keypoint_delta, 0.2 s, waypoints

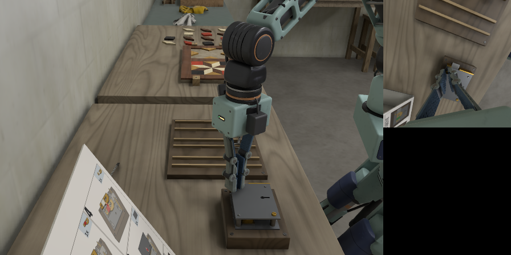R 94 442 633, -1 100 0, 82 1 58, 8. Base. Camera 520, 1 46 89, 100 -1 0

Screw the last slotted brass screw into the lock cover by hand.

R500503500499500513500500487
